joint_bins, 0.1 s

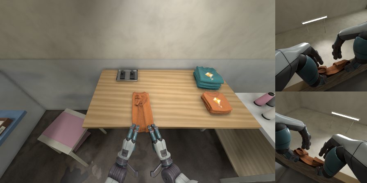R joints 1 32 -36 105 37 51 -26, 461 -83 1, 92 34 -18, 17 7 98, 40, tips 22 27 153, 30 87 155, 6 87 154. L joints -6 9 -21 104 2 42 -4, 462 10 4, 93 -33 -18, -17 6 -98, 41, tips 22 -26 153, 30 -88 154, 6 -87 154. Torso joints 489. Base. Head 0 48. Camera 189 0 672, 67 0 -74, 0 -100 0

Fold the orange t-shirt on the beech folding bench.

128 128 128 129 128 128 128 69 128 129 128 128 127 128 128 127 128 128 128 128 128 128 128 128 72 128 127 128 128 129 128 128 129 128 128 128 128 128 128 128
